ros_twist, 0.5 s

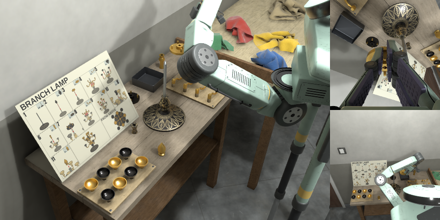R 590 -194 289, 34 14 -93, -42 91 -1, 6. Base. Camera 405 1016 981, 17 -75 -64, -97 -24 2

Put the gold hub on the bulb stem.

twist: {linear: {x: 0.057, y: 0.154, z: 0.027}, angular: {x: 0.02, y: -0.05, z: -0.04}}
gripper: {position: 0.000}
cmd_vel: {linear: {x: 0.000, y: 0.000}, angular: {z: 0.000}}
